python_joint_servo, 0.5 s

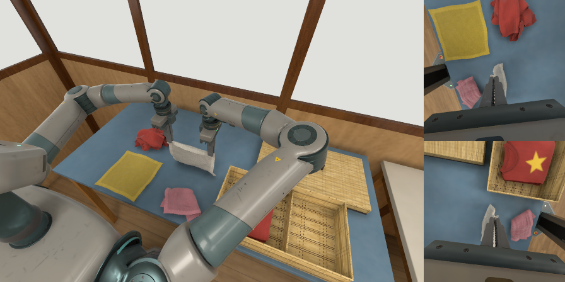R joints 115 34 -112 107 -73 77 -24, 580 -157 1001, 1 1 -100, -100 -3 -1, 5. L joints 92 23 -80 101 93 -100 -13, 580 55 1001, 0 0 -100, 100 -3 0, 3. Torso joints 666. Base. Camera 63 -366 1658, 64 26 -72, 38 -93 1
right.servo_j([2.001, 0.586, -1.949, 1.862, -1.272, 1.343, -0.423])
right.gripper.move(0.005)
left.servo_j([1.606, 0.395, -1.395, 1.761, 1.631, -1.746, -0.225])
left.gripper.move(0.003)
torso.move(0.666)
base.move(0.000, 0.000, 0.000)

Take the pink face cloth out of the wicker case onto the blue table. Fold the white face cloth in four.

right.servo_j([2.082, 0.592, -1.917, 1.931, -1.199, 1.390, -0.375])
right.gripper.move(0.007)
left.servo_j([1.710, 0.428, -1.411, 1.855, 1.748, -1.742, -0.156])
left.gripper.move(0.000)
